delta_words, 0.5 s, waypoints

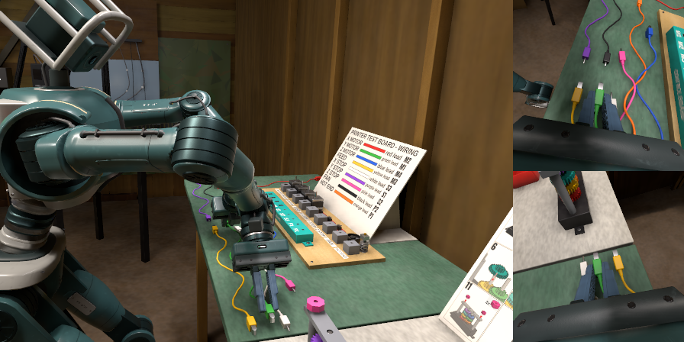R 35 433 656, 16 72 -68, -97 1 -23, 13. L -69 433 1063, -18 72 67, 96 -2 27, 13. Base. Camera 467, 1 25 97, 100 -3 0

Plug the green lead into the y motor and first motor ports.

R right 3 up 87 away 80 tipaway 25 cw 20 tipright 15 close 13 L right 18 up 86 near 2 tipnear 14 ccw 21 tipright 25 close 13 B500500500
